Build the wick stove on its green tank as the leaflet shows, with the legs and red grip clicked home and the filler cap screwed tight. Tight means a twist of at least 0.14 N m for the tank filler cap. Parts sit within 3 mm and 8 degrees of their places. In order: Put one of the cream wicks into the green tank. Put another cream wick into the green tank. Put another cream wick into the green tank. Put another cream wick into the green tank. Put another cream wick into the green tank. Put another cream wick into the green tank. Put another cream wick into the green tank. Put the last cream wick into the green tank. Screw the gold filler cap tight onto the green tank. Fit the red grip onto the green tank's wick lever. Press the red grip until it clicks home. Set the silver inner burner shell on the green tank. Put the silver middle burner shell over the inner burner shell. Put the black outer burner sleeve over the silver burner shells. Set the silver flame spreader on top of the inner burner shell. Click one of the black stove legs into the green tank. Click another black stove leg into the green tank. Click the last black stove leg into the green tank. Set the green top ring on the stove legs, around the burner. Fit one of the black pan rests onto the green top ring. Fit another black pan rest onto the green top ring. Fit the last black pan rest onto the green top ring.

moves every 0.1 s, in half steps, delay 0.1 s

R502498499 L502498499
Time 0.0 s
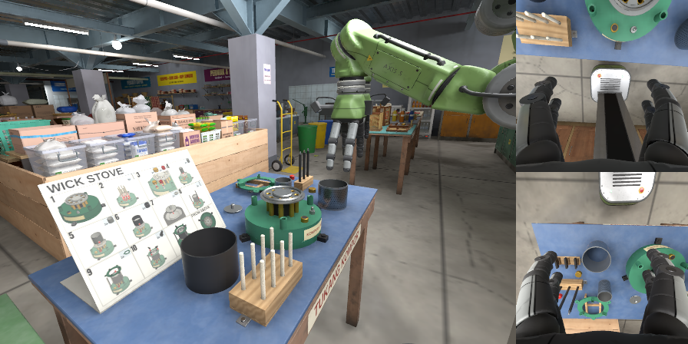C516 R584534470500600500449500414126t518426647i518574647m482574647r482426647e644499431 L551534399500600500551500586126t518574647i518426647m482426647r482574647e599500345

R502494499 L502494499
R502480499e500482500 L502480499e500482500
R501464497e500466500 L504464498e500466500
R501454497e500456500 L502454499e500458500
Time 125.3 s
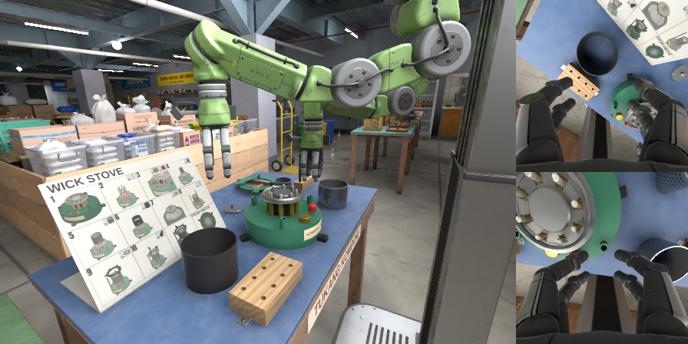C516 R541560454499600499540501592037t518473647i518526647m482527646r482473647e615505474 L474535391500600500484500599087t518553647i518450647m482450647r482550647e549493392

R506468626502518499500 L502516555t500498500i500502500m500502500r500498500
R509470627502518499500 L503516557t500497499i500496500m500496500r500504500
R511470628502518499500 L503516557
R511472628504518498500 L506516558
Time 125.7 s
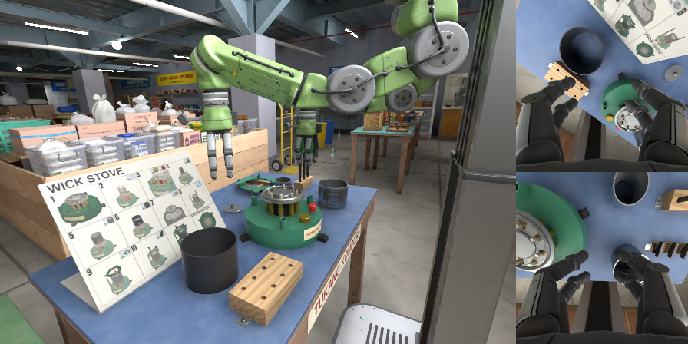C516 R542553480499600498551502586037t518473647i518526647m482527646r482473647e619502477 L474539403500600500483500599081t518550647i518453647m482453647r482547647e548495395

R514474628504518498500 L506516558
R516474628502518499500 L507516555
R518474628503518501500 L507516555
R523474628504518500500 L509516556
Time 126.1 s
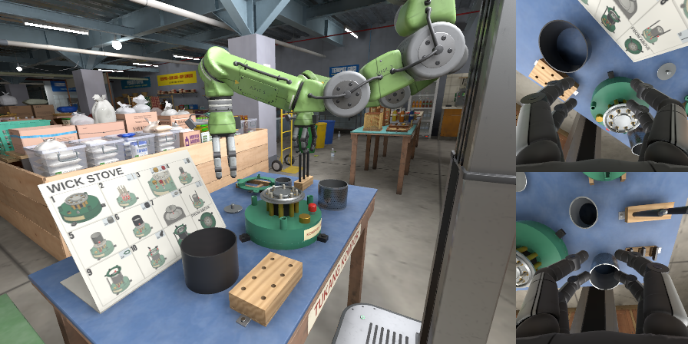C516 R544548506500600498562501579037t518473647i518526647m482527646r482473647e617499481 L475542415500600500483501599081t518549647i518452647m482452647r482548647e548498398

R526474626504518498500 L511516555501498502500
R533474625502518499500 L513516554
R539472624502518499500 L514516556
R544474621502518499500 L514516556
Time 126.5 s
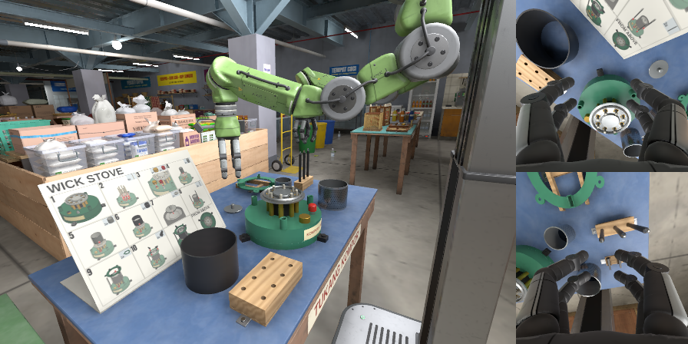C516 R551542535500600499572501569037t518473647i518526647m482527646r482473647e611494490 L477547428500600500482500598081t518549647i518452647m482452647r482548647e548500403

R551474618502518499500 L516516555
R560474613503518501500 L515516553
R571474607503518501500 L517516552
R583474596502518499500 L519516553
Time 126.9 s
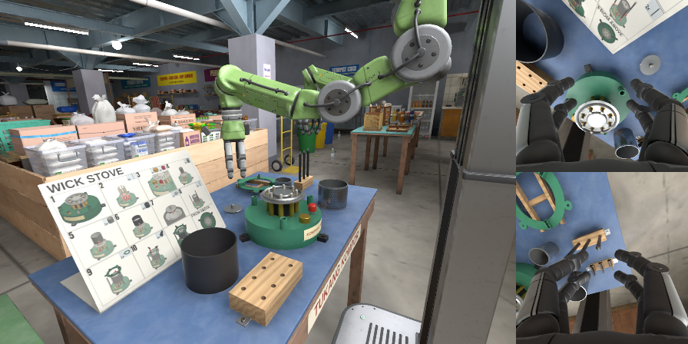C516 R561538556499600499580501560037t518473647i518526647m482527646r482473647e609491497 L479550438500600500482500598081t518549647i518452647m482452647r482548647e548502405

R594472583504518498500 L519514553
R605472566504518498500 L521516552
R616474547502518499500 L522516550
R612476527502516499500 L524518549
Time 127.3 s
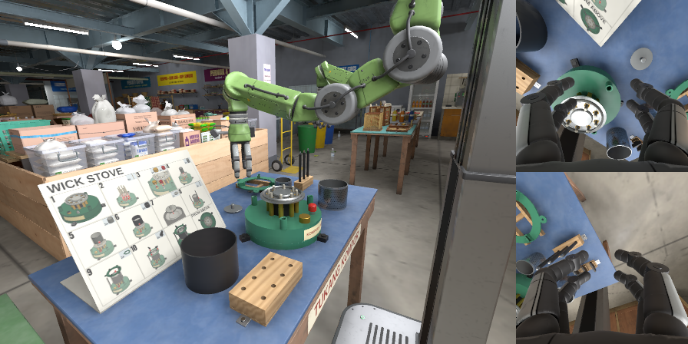C516 R581533573499600500587501550037t518473647i518526647m482527646r482473647e613487505 L483553450500600499482501598081t518549647i518452647m482452647r482548647e548503409

R595480508501514497500 L524516549
R563486498499510498500 L524516549502498499500
R529494496 L525516548
L525518548
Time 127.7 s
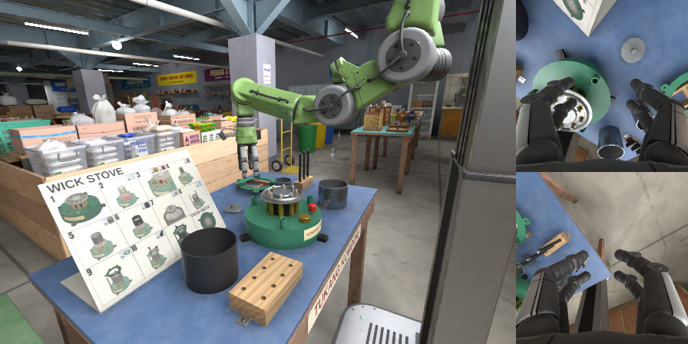C516 R598529575499600500591501542038t518473647i518526647m482527646r482473647e619485504 L488557460500600500482500598081t518549647i518452647m482452647r482548647e549504413

L528516548501500502500
R499498498 L530516548
L532516547
L532516544
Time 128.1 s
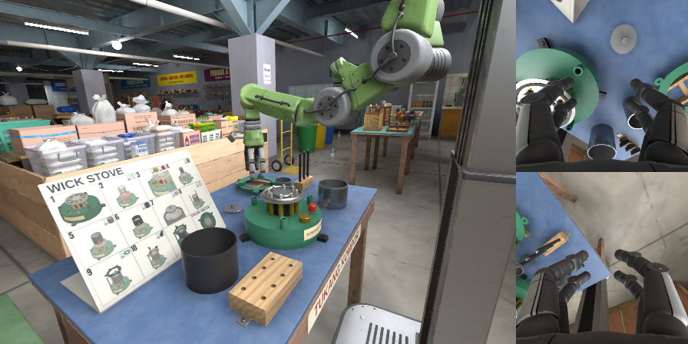C516 R597529575500600499591500542038t518473647i518526647m482527646r482473647e619485503 L494561471500600500481500598081t518549647i518452647m482452647r482548647e550505417

L532516544
L532516544502498499500
L532516544
L534516543
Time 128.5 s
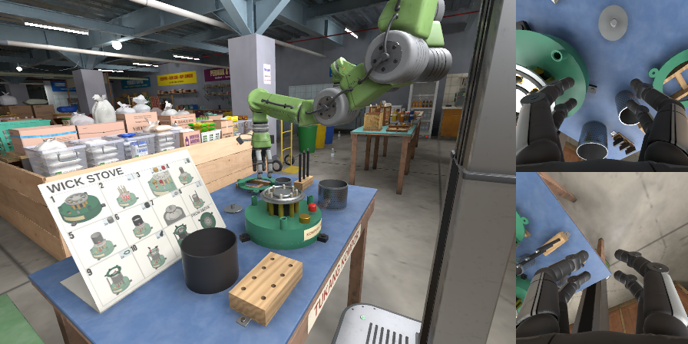C516 R598529575500600500591500542038t518473647i518526647m482527646r482473647e619485503 L501565481500600500481500598081t518549647i518452647m482452647r482548647e551505422

L536516542
L537516539
L537516539
L537516539
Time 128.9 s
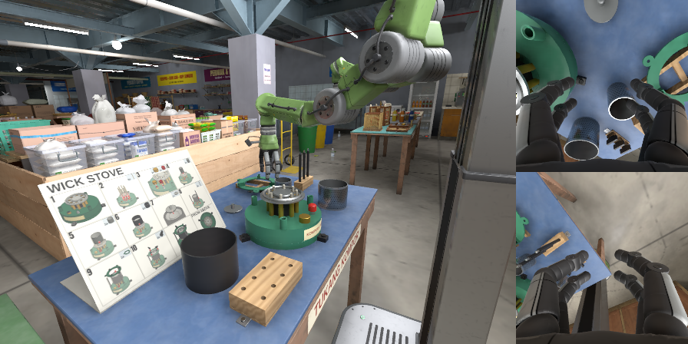C516 R598529575500600499591500542038t518473647i518526647m482527646r482473647e619485503 L508568490500600499481500598081t518549647i518452647m482452647r482548647e552505426

L538514541
L539516538
L537514535
L534512530
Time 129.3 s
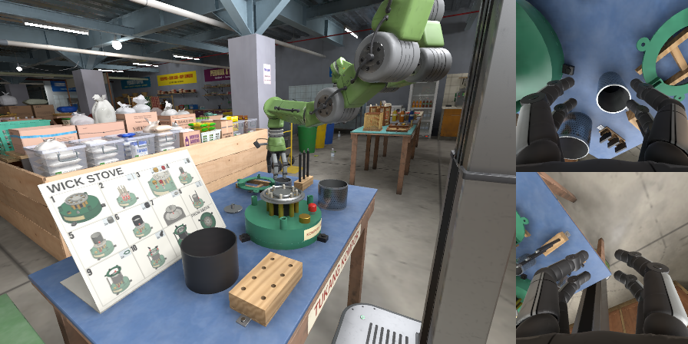C516 R598529575500600500591500542038t518473647i518526647m482527646r482473647e619485503 L516572499500600500481500598081t518549647i518452647m482452647r482548647e554504431

L528510523
L523508517
L517506511
L511502508
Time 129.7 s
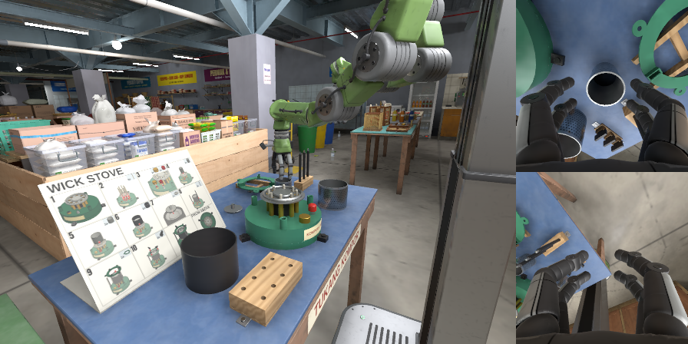C516 R598529575500600499591500542038t518473647i518526647m482527646r482473647e619485503 L521574504500600500481500598081t518549647i518452647m482452647r482548647e555504435

L505500502500498500500
hold
hold
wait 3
R500498496 L497500495
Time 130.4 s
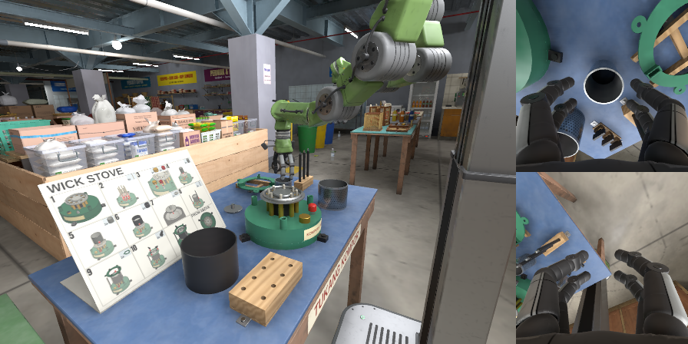C516 R598529575500600499591500542038t518473647i518526647m482527646r482473647e619485503 L522575505500600500480500598081t518549647i518452647m482452647r482548647e556504436

R499498494
hold
hold
hold
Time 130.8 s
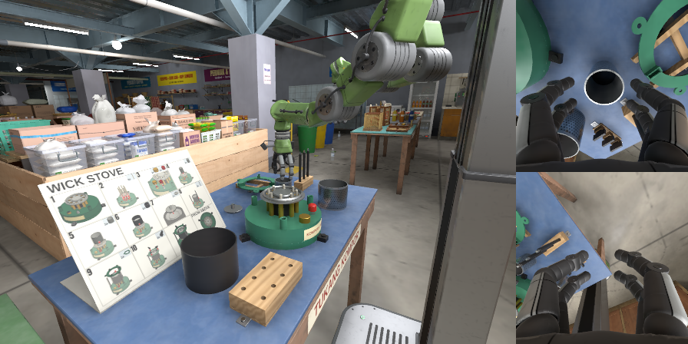C516 R597529575500600500591500542038t518473647i518526647m482527646r482473647e619485503 L522575504500600500480500598081t518549647i518452647m482452647r482548647e555504435

L503500501e500512500
L502508504503500501500
L501528502
L500544500
L501548497
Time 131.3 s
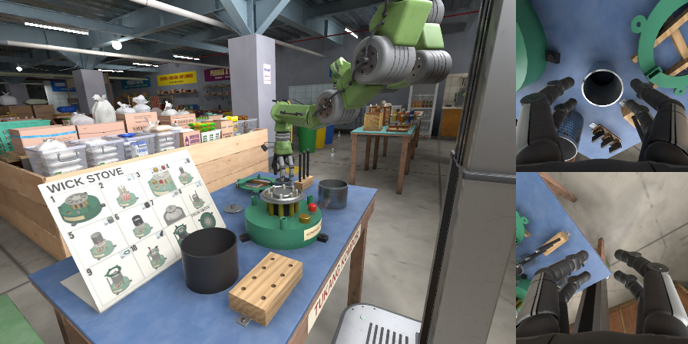C516 R597529575500600499591500542038t518473647i518526647m482527646r482473647e619486503 L522577505500600501480499598081t518549647i518452647m482452647r482548647e556506436

L501536497
L501518497
hold
L501498497
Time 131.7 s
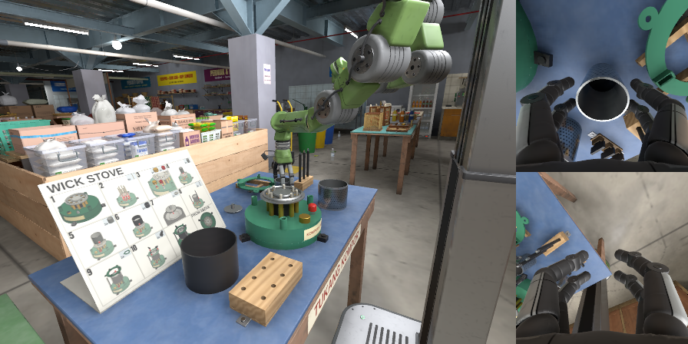C516 R597529575500600499591500542038t518473647i518526647m482527646r482473647e619486503 L522585505500600500480500598081t518549647i518452647m482452647r482548647e555506437

hold
Lt500496500i500502500m500502500r500498500
Lt500494500i500504500m500504500r500496500
hold
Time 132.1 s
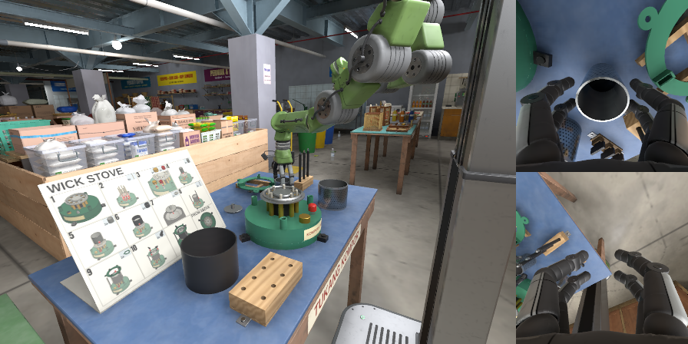C516 R597529575500600499591500542038t518473647i518526647m482527646r482473647e619486503 L522585505500600501480499598079t518547647i518452647m482452647r482548647e555506437

Lt500497500i500504500m500504500r500496500
Lt500496500i500504500m500504500r500496500
Lt500496500i500504500m500504500r500496500
Lt500495500i500505500m500505500r500495500
Lt500495500i500505500m500505500r500495500
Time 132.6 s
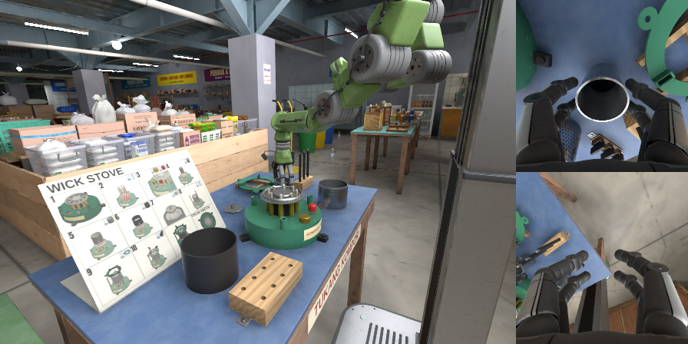C516 R597529575500600499591500542038t518473647i518526647m482527646r482473647e619486503 L522585505500600501480499598067t518540647i518458647m482458647r482542647e555506437

Lt500495500i500505500m500505500r500495500
Lt500501500i500505500m500500499r500495500
Lt500497499i500505499m500505499r500495499
Lt500489498i500514497m500516497r500486497
Lt500482496i500523494m500525495r500476494
Lt500481496i500526494m500527494r500474494
L501494497r500474494
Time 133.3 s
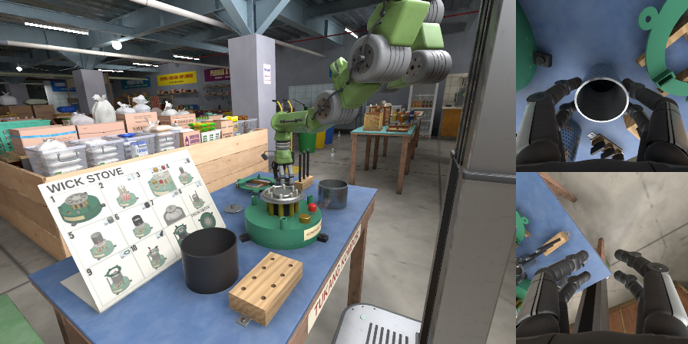C516 R597529575500600499591500542038t518473647i518526647m482527646r482473647e619486503 L522586505500600501480499598056t519536646i518464646m482462646r482537646e555506437

L501472497
L500444491
L498420467
L495408439
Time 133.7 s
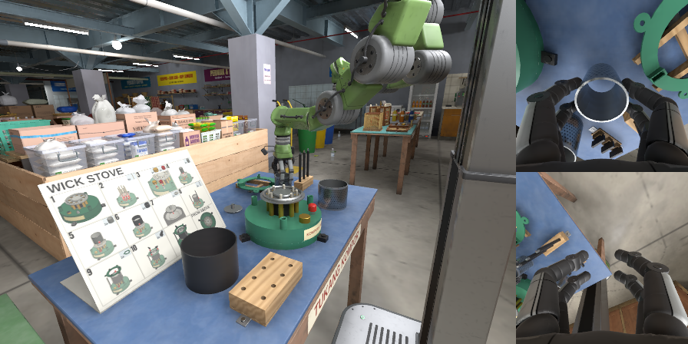C516 R597529575500600499591500542038t518473647i518526647m482527646r482473647e619486503 L522578504499600501480499598056t519535646i518464646m482462646r482537646e556506435

L493410415
L493416402
L490426392
L489432390
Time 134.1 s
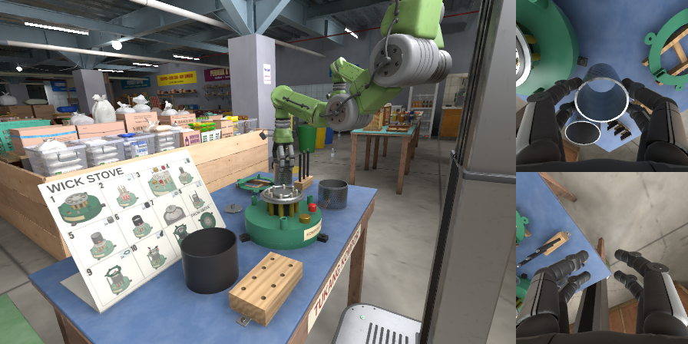C516 R597529575500600499591501542038t518473647i518526647m482527646r482473647e619486503 L520560487499600502480498598056t519535646i518464646m482462646r482537646e559509422

L489438386
L488440384
L489446381
L491452380
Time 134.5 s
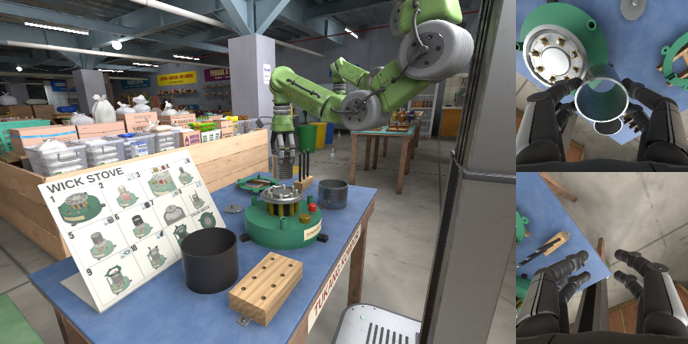C516 R597529575500600499591501542038t518473647i518526647m482527646r482473647e619486503 L518547464499600502480498598056t519535646i518464646m482462646r482537646e565507407

L490470388
L491488403
L494512433
L496526463
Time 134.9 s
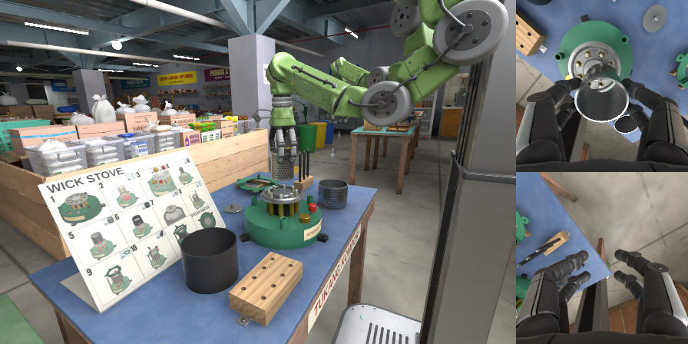C516 R597529575500600499591500542038t518473647i518526647m482527646r482473647e619486504 L516542443499600502480498598056t519535646i518464646m482462646r482537646e572503396

L499522485
hold
hold
hold
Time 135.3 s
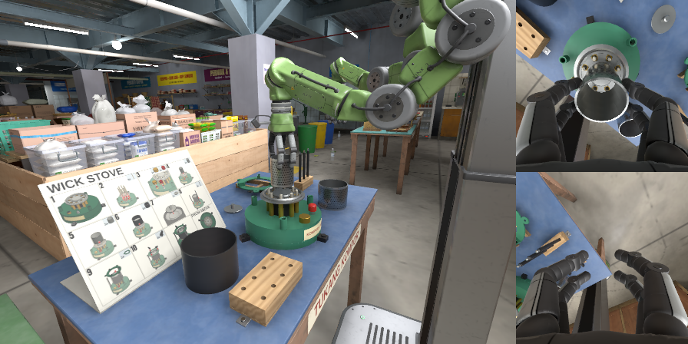C516 R597529575500600499591500542038t518473647i518526647m482527646r482473647e619486504 L515546440500600501480499598056t519535646i518464646m482462646r482537646e574505394

hold
hold
L501504497
L499508498
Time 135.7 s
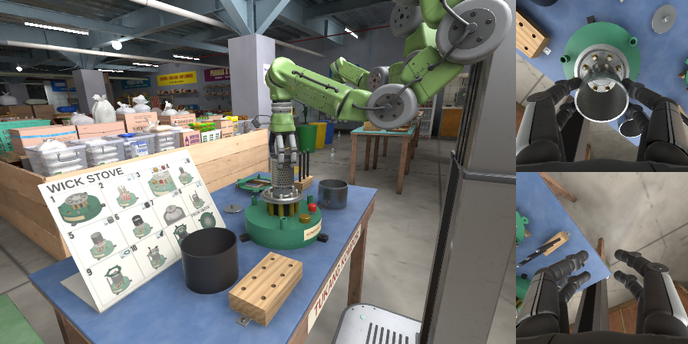C516 R597529575500600500591500542038t518473647i518526647m482527646r482473647e619486503 L515546440500600501480499598056t519535646i518464646m482462646r482537646e574505394

L499516498499500503500
L499524498
L501526497
L501524497
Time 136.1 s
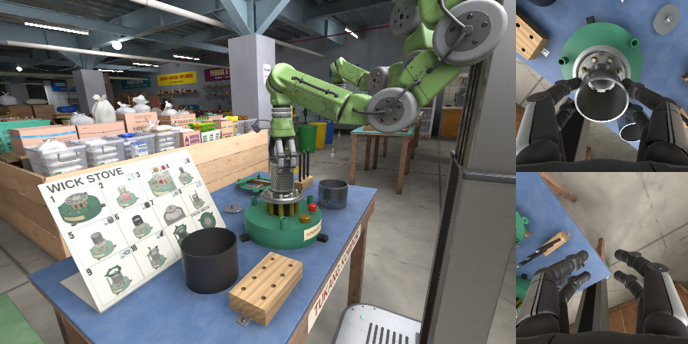C516 R597529575500600499591500542038t518473647i518526647m482527646r482473647e619486503 L515550440499600500480500598056t519535646i518464646m482462646r482537646e575507394

L503522496502500499500
L501520497
L502512499
hold
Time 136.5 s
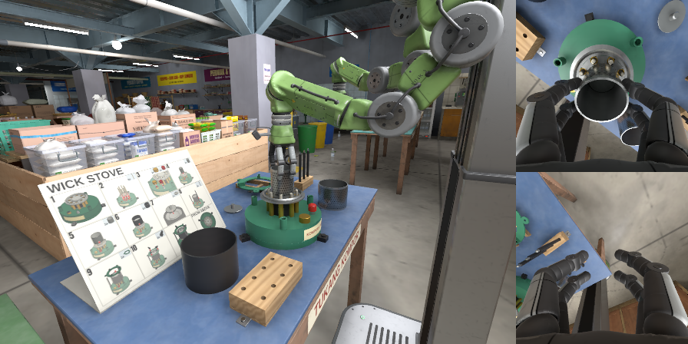C516 R597529575500600500591500542038t518473647i518526647m482527646r482473647e619486503 L515554440499600501480499598056t519535646i518464646m482462646r482537646e575509393

hold
Lt499487497i501519496m501520496r501480496
Lt500496499i500507499m500507499r500493499
L503500496t500501500i500499500m500499500r500501500
L503498496t500501500i500499500m500499500r500501500
Lt500501500i500499500m500499500r500501500
L501498497t500502500i500498500m500498500r500502500
L501496497t500506500i500495500m500495500r500505500
L502492499t500512500i500489500m500489500r500512500
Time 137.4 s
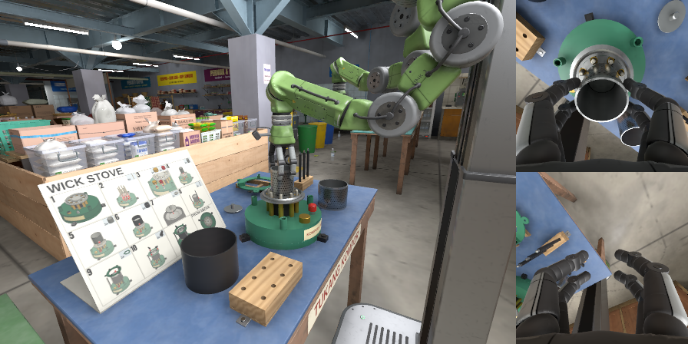C516 R597529575500600499591500542038t518473647i518526647m482527646r482473647e619486503 L515554440499600501480499598062t519538646i518461646m482460646r482540646e575509393

L502472499t500515500i500485500m500485500r500515500
L502448499t499516500i500483500m500483500r500517500
L505434502t499516500i500483500m500483500r500517500
L514436509t500515500i500484500m500485500r500515500
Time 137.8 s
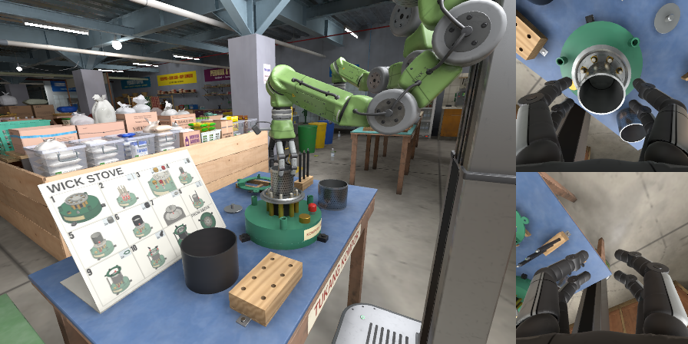C516 R597529575500600499591500542038t518473647i518526647m482527646r482473647e619486503 L515549440499600501480499598093t519555646i518446647m482444647r482555647e575507394

L534460525m500491500
L555488543t500504500
L572518559t500502500
L580538566t500501500
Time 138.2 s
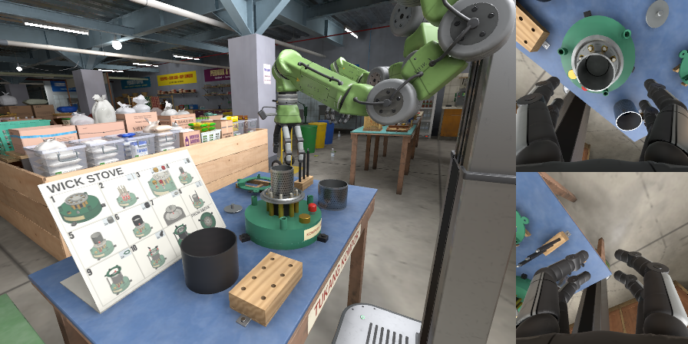C516 R597529575500600499591500542038t518473647i518526647m482527646r482473647e619486503 L522540445499600501480499598124t519570646i518430647m482430647r482570647e575503394

L584552569
L586558568501500497500
L584560569
L584562569
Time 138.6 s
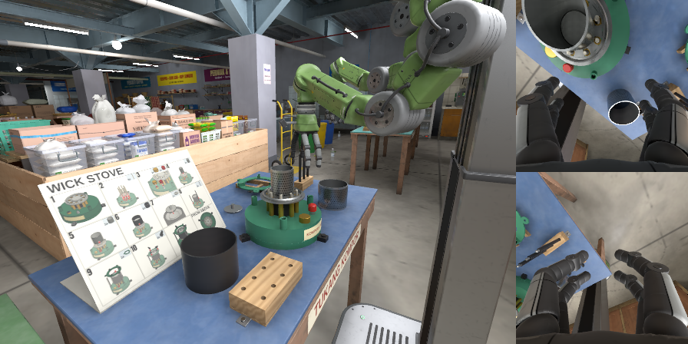C516 R597529575500600500591500542038t518473647i518526647m482527646r482473647e619486504 L538550460499600500480500598125t519571646i518430647m482430647r482570647e575509395

L583562567
L583562567
L580560566
L576558562
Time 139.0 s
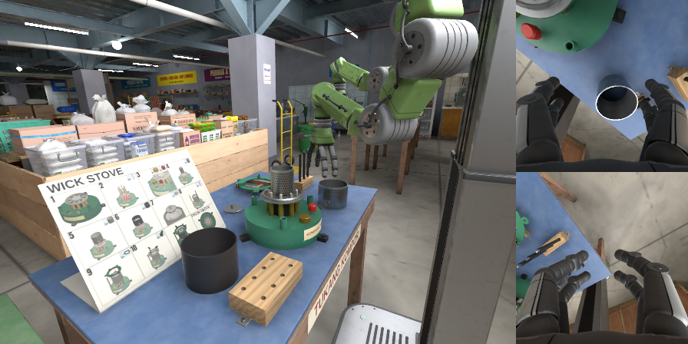C516 R597529575500600500591500542038t518473647i518526647m482527646r482473647e619486503 L558565476499600499480501598125t519571646i518430647m482430647r482570647e575516403

L562546549
L545532533
L523516517
hold
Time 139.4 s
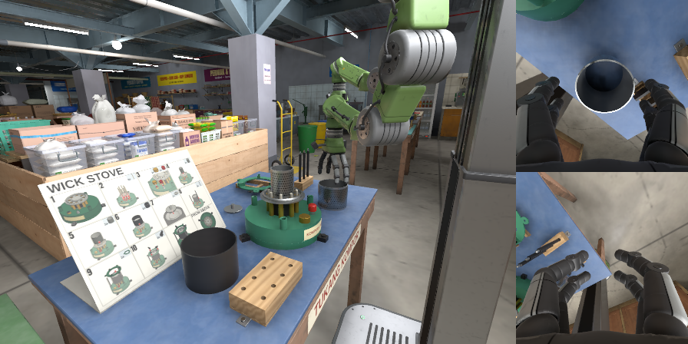C516 R597529575500600499591500542038t518473647i518526647m482527646r482473647e619486503 L569573485499600499480501598125t519571646i518430647m482430647r482570647e575517408

Le498478501
hold
hold
L501524497
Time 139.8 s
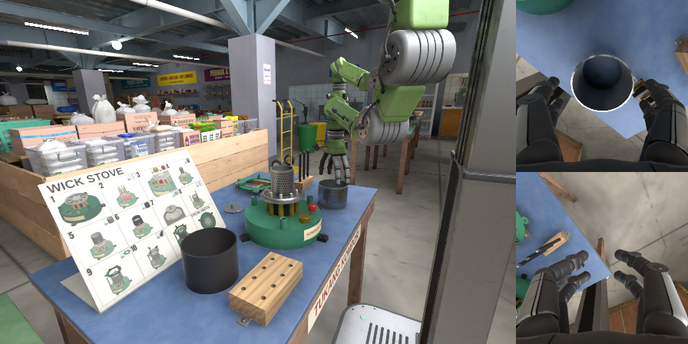C516 R597529575500600500591500542038t518473647i518526647m482527646r482473647e619486503 L569574486500600500480500598125t519571646i518430647m482430647r482570647e575517409

L501548497499500498500
L501554497
L499542498
L501524497
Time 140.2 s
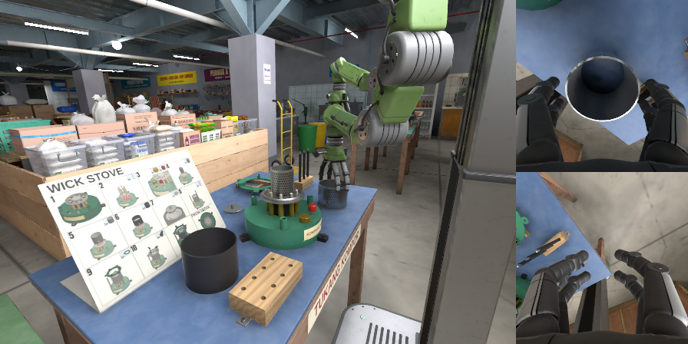C516 R597529575500600499591500542038t518473647i518526647m482527646r482473647e619486503 L569581486500600499480501598125t519571646i518430647m482430647r482570647e575518409

L501508497
hold
hold
Lt500494500i500505500m500505500r500495500
hold
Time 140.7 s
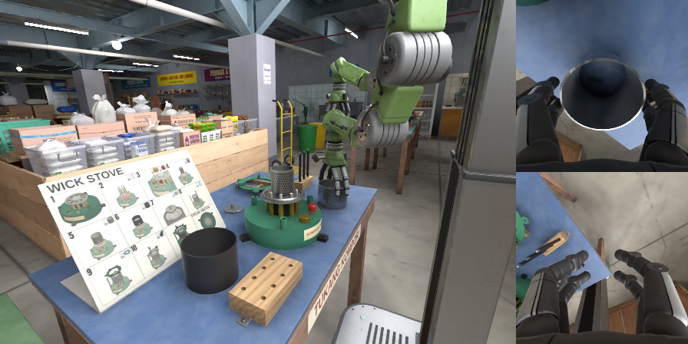C516 R597529575500600499591500542038t518473647i518526647m482527646r482473647e619486503 L569585486500600500480500598118t519567647i518433647m482433647r482567647e575519409

Li500505500m500505500r500496500
Lt500497500i500504500m500504500r500496500
Li500504500m500504500r500496500
Lt500498500i500504500m500504500r500496500
Lt500497500i500504500m500504500r500496500
Lt500497500i500504500m500504500r500501500
Lt500497500i500499500m500500499
Lt500498501i500505501m500505501r500494501
Lt500490502i500516502m500516502r500482502
Lt500483502i500527501m500527501r500472501
L501486497t500481501i500529500m500529500r500471500
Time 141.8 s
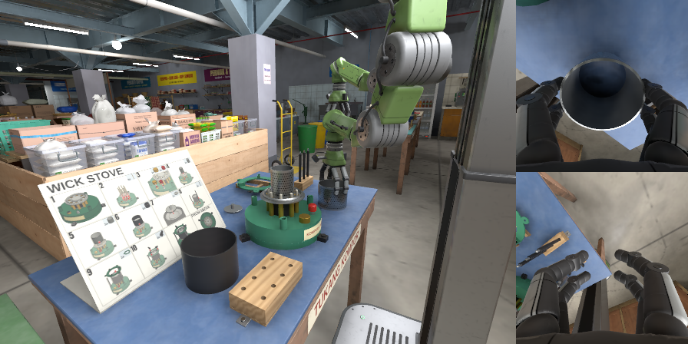C516 R597529575500600499591500542038t518473647i518526647m482527646r482473647e619486503 L569585486500600500480500598103t519560647i518441647m482441647r482560647e575519409

L499462498
L495430503m500529500
L489404508i500529500
L483388516
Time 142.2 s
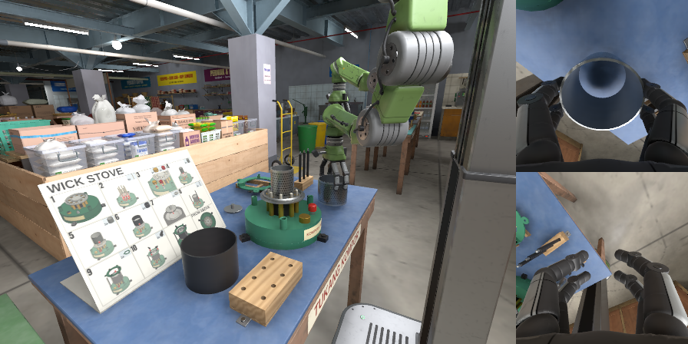C516 R597529575500600499591500542038t518473647i518526647m482527646r482473647e619486503 L569577486500600500480500598101t519559647i518442647m482442647r482559647e575518409

L481382519
L482380521
L480380522
L479380520
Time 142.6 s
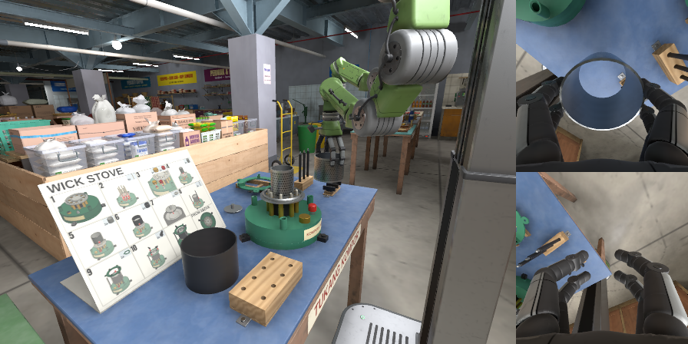C516 R597529575500600499591500542038t518473647i518526647m482527646r482473647e619486503 L565554490500600500480500598101t519559647i518442647m482442647r482559647e574511415

L479382520
L483398516
L488422511
L491452505
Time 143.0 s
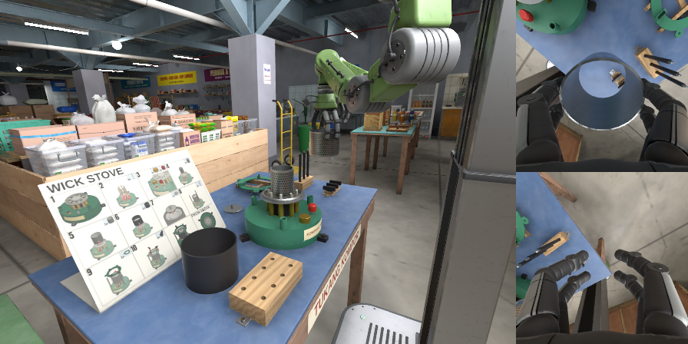C516 R597529575500600499591500542038t518473647i518526647m482527646r482473647e619486503 L561531494500600500480500598101t519559647i518442647m482442647r482559647e572496423

L496478500
hold
hold
B500501500
B501506500
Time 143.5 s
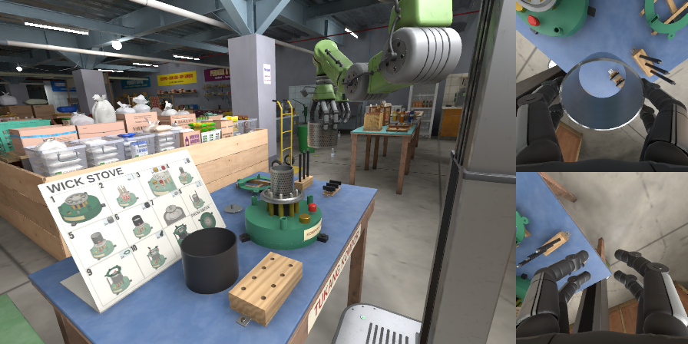C516 R597529575500600499591500542038t518473647i518526647m482527646r482473647e619486503 L560525495500600500480500598101t519559647i518442647m482442647r482559647e571490424

L501496497 B502517500
R499496494502500499500 B504529500
B506541500
L492498486 B507551499
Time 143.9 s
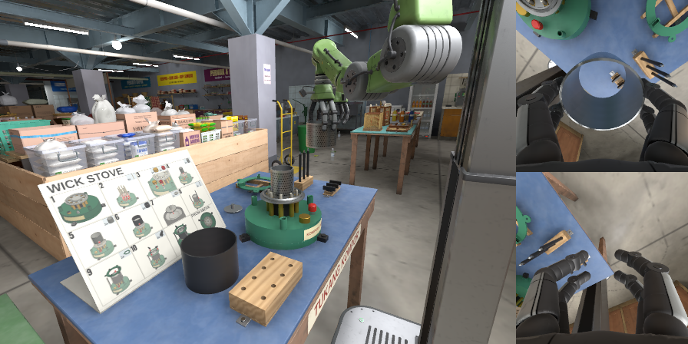C516 R595530571499600499591501542038t518473647i518526647m482527646r482473647e615486498 L557525492500600499480501598101t519559647i518442647m482442647r482559647e567490419

B508559499
B509564499
B509567500
B509567499
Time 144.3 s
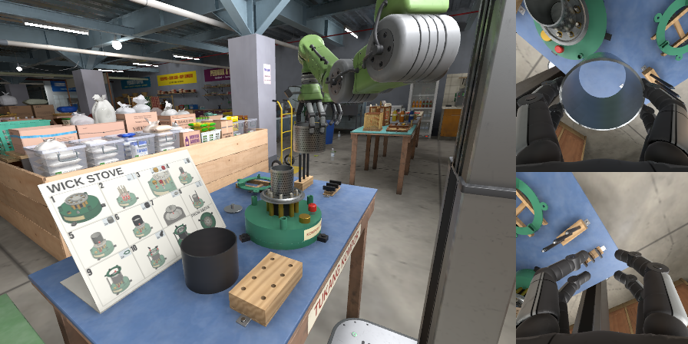C516 R579529551500600500591500542038t518473647i518526647m482527646r482473647e601486480 L541525472500600500480500598101t519559647i518442647m482442647r482559647e553490401

B508565499
B508560499
B507554500
B506545500
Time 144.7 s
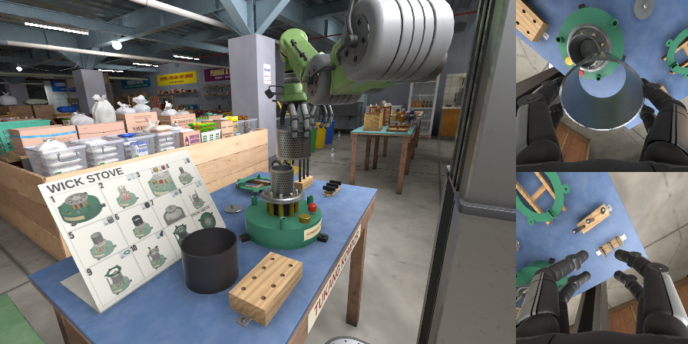C516 R561529528500600500591500541038t518473647i518526647m482527646r482473647e581486454 L522525448500600500480500598101t519559647i518442647m482442647r482559647e532490376

B505535500
B503523500
hold
hold
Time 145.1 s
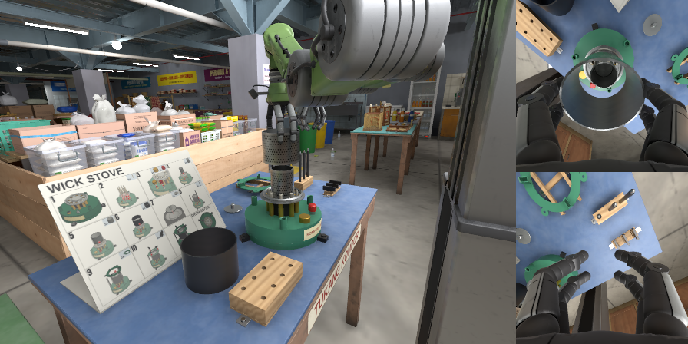C516 R552529517501600500591499541038t518473647i518526647m482527646r482473647e574486446 L514525438501600500480500598101t519559647i518442647m482442647r482559647e526490368

hold
hold
hold
hold
